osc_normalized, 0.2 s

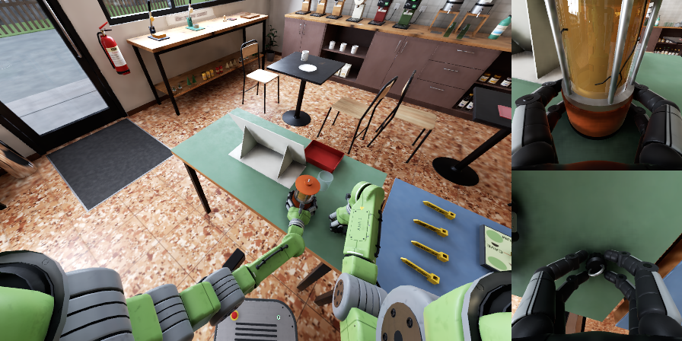R 438 -345 21, 0 0 -100, -13 -99 0, 22, tips 19 -19 146, 18 19 145, -18 19 146, -18 -19 146. L 571 -201 31, 93 -30 -21, -31 -95 0, 83, tips 18 51 147, 18 -49 147, -18 -50 147, -18 51 147. Base. Camera 110 1 770, 65 3 -76, 4 -100 0

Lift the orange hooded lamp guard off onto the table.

[0.002, 0.000, 0.104, 0.000, 0.000, 0.000, 0.12, 0.000, -0.071, 0.004, 0.000, 0.073, 0.004, 0.000, 0.063, 0.000, 0.000, -0.073, 0.004, 0.000, 0.000, 0.000, 0.000, 0.000, 0.000, -0.08, 0.000, 0.000, 0.000, 0.000, 0.000, 0.000, 0.000, 0.000, 0.000, 0.000, 0.000, 0.000, 0.000, 0.000, 0.000]
